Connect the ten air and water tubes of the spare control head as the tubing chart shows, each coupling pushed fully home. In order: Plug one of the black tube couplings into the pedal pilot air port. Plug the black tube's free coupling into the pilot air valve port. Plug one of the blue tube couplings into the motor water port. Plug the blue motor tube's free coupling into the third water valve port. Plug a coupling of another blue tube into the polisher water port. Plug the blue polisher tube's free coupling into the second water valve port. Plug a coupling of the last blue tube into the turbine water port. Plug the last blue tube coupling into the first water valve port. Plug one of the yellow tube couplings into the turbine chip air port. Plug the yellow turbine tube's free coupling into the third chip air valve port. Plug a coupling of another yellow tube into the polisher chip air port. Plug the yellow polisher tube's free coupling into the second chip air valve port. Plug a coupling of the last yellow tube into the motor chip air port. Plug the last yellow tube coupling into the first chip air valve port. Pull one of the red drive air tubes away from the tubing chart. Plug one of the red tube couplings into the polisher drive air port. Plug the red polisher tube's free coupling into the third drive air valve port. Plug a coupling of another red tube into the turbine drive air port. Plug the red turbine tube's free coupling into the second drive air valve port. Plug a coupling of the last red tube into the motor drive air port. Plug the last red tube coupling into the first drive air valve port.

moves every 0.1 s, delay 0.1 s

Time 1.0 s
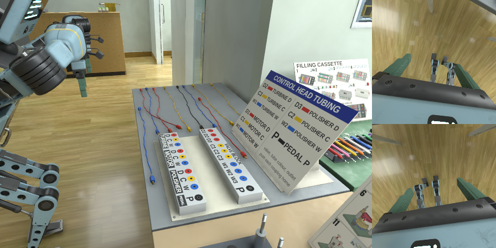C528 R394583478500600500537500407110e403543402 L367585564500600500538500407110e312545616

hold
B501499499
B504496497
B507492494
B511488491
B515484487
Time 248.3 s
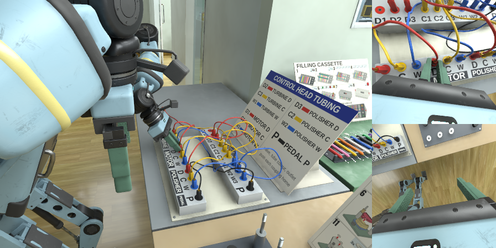C528 R475555324500600500522500403110e441536265 L494618427559580494491500400014e458536497

L500498500500500499500
hold
hold
L500500500500500500500
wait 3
L500500500500500500510
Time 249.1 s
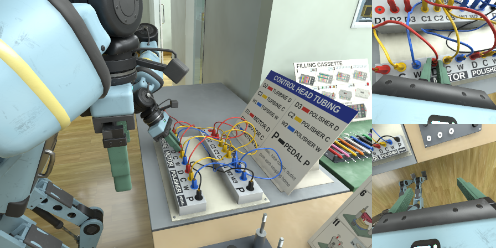C528 R475555324500600500522500403110e441536265 L494618427559581494491500400014e458537498

L500500500500500500509
hold
hold
L497496500
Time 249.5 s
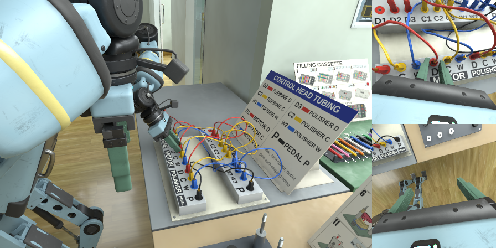C528 R475555324500600500522500403110e441536265 L494618427559581494491500400024e458536498

L490486501500500499500
L485473503501501501500
L483462506501505507500e486464514
Re499499500 L486455511502508513500e477453520
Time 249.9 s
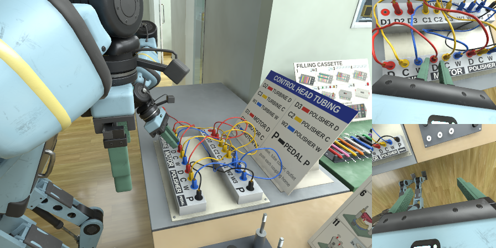C528 R475555324500600500522500403110e441536265 L490612428559581494490500401023e457533499

L491450517503510517500e472461525
L493452523504512520500e472483532
L494460535506514522500e473494534
L493472549507516524500e474499531
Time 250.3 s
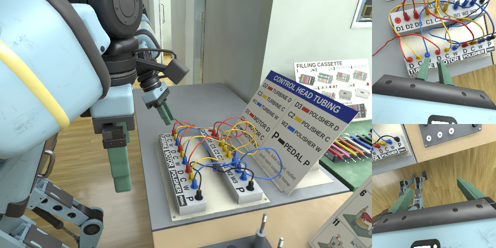C528 R475555324500600500522500403110e440536265 L485592435539592491476501403023e446518510

L492487556508516525500e480502523
L491499559510517525500e488506515
L491507560513517524500e495506508
L491513560515517524500
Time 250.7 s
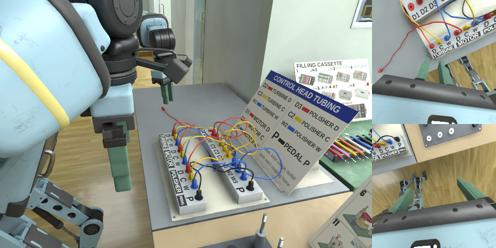C528 R475555324500600500522500403110e440536265 L482585457504600498453500412023e437519521

L491516560516517523500
L491519560518517522500
L491521560519517520500e509508494
L491524559520517519500e509508494
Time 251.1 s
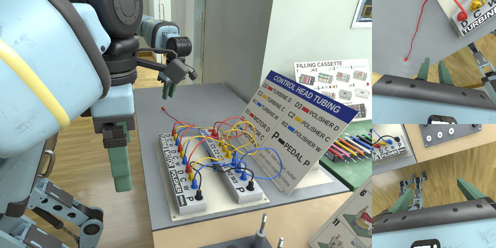C528 R475555324500600500522500403110e440536265 L479591482474594524433500426023e439523521

L490527558521517517500e510512494
L490531556521516515500
L489537551519515513500
L490536544517513510500
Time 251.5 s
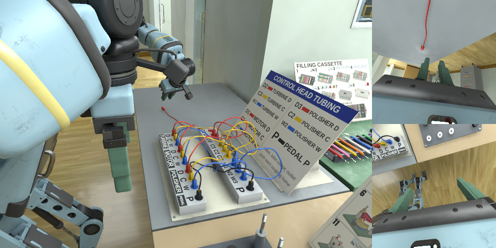C528 R475555324500600500522500403110e441536265 L475603507463574556417500444023e442528520

L491533534513509507500
L494527524508506504500
L497516513
hold
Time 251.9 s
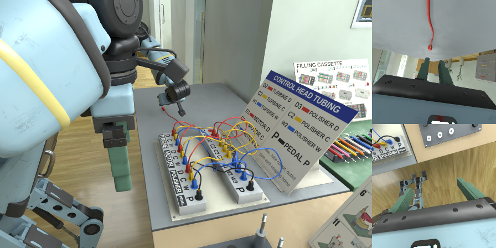C528 R475555324500600500522500403110e441536265 L471616521464558573410500456023e444537519

hold
hold
L497505512
L495511524500499500500
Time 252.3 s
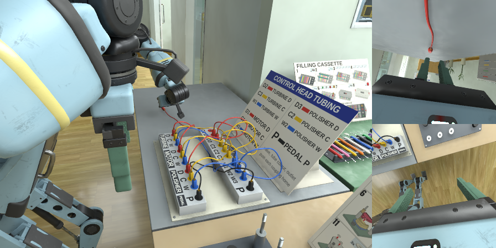C528 R475555324500600500522500403110e441536265 L471618523465557574410500457023e444538519

L493517531500498500500
L493520531500498500500e488516513
L494518522e489517511
L497514510e494514506
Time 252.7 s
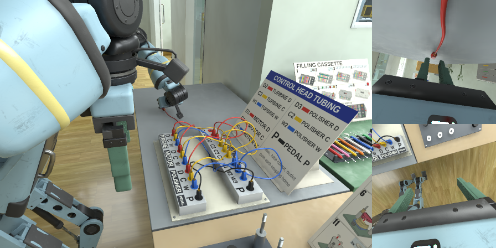C528 R475555324500600500522500403110e441536265 L468625536463557573411500455023e440542524

L499510503
L499507501
L500503500
hold
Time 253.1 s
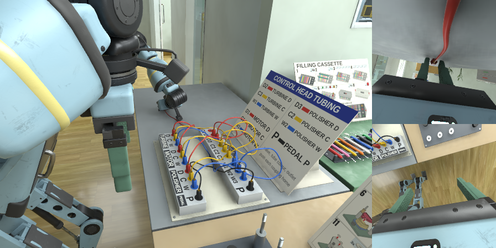C528 R475555324500600500522500403110e441536265 L468629537463557573411500455023e439546526

hold
L500502500499500500477
hold
L500502500
hold
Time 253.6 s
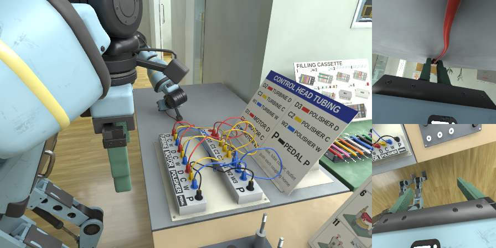C528 R475555324500600500522500403110e441536265 L468629537463557573411500455015e439546526

L500500500
L501491499
L504479498498500499500
L509467496495501497500
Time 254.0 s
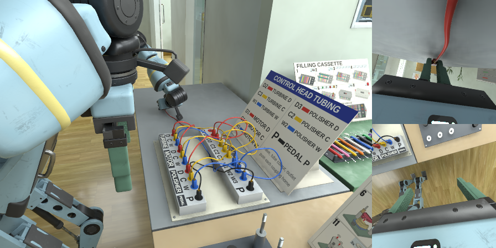C528 R475555324500600500522500403110e441536265 L468626537463558573411500455014e438546526

L515461493490501495500
L528460488485502493500
L541465483482502492500e497479499
L551475479479503490500e506486493
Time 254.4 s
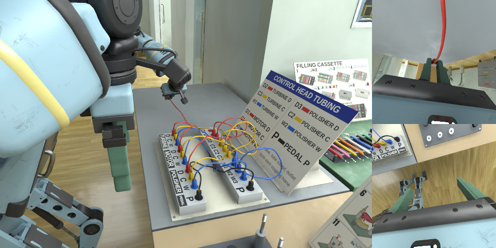C528 R475555324500600500522500403110e441536265 L477610533470572562410500457014e433536530

L555485477478503490500e511495490
L557491476477504489500e513501489
L557494475476504489500
L557495474475504489500
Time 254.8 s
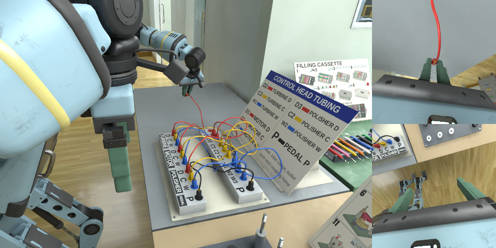C528 R475555324500600500522500403110e440536265 L501603523485592536408500462014e437533526

L555497473475503490500
L552497469475503490500
L547497462475504490500
L538498453475504491500e518513477
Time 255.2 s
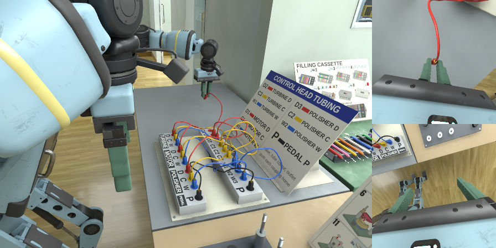C528 R475555324500600500522500403110e440536265 L523601510499600500406499467014e446538517

L527500446476503491500
L514499441477503492500
L502499437477503493500
L488497440478503494500e485513520
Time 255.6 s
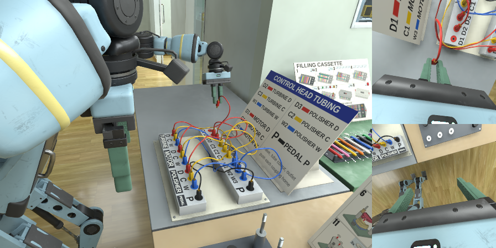C528 R475555324500600500522500403110e440536265 L533600486510594466404500472014e451544511

L478500445480502494500e479513526
L478515461487501496500
L485530477493501499500
L492534489
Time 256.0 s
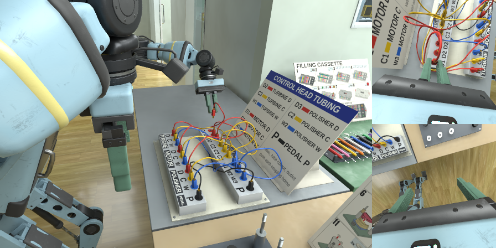C528 R475555324500600500522500403110e440536265 L526603467515582445403501474014e444550520

L497527495
L498515499500500500500
hold
hold
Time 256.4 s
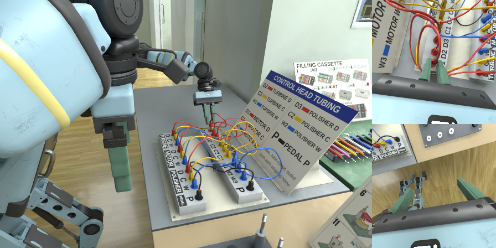C528 R475555324500600500522500403110e440536265 L524612465515581444403500475014e444557519

hold
L500502500499500500500
L500504501
L500507501
L500508500
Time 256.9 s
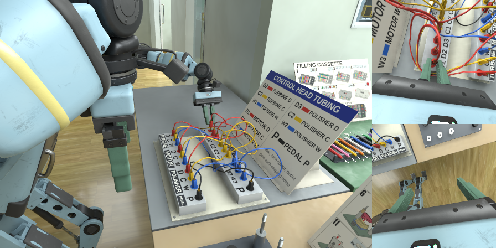C528 R475555324500600500522500403110e440536265 L524613465515581443403500475014e444558519

L499509499
L498510500500500501500
L498509500
hold
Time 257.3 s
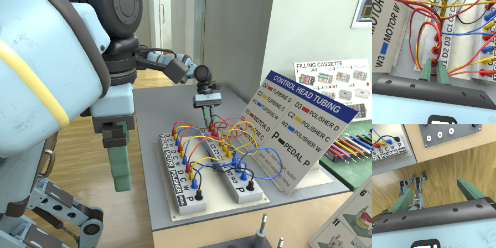C528 R475555324500600500522500403110e440536265 L524615465515581443403500474014e443559519

hold
L497513500502501502500
L497520500503501503500e505503494
L496520500
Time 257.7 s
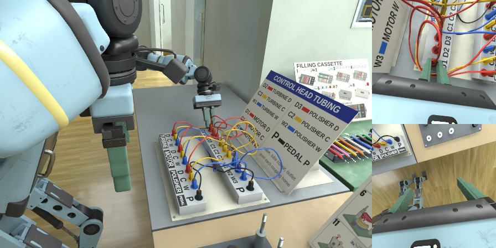C528 R475555324500600500522500403110e440536265 L524617465515581443403500475014e444560519

L497514500
L498506500501500501500
L499499499500500500500
L500497499
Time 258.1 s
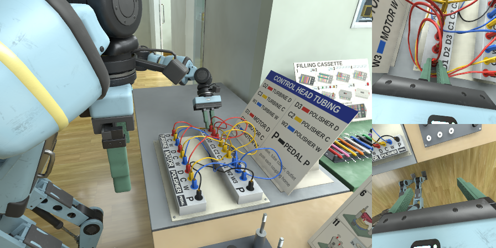C528 R475555324500600500522500403110e440536265 L525618465515581443403500474014e444560518

hold
hold
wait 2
L500500500500500500500
hold
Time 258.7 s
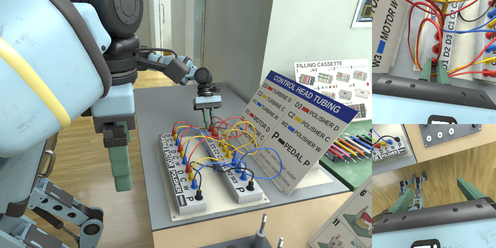C528 R476555324500600500522500403110e440536265 L525618465515581444403500475014e444559518

hold
hold
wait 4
L500500500500500500510
L500500500500500500509
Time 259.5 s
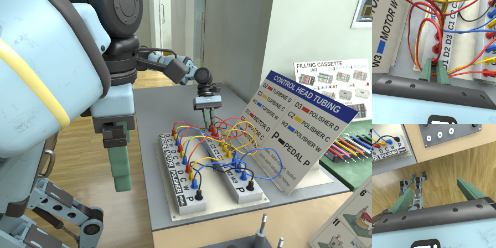C528 R475555324500600500522500403110e440536265 L525618465514581444403500475014e444559518

hold
hold
L499498501
L498489507499500500500
L497477513
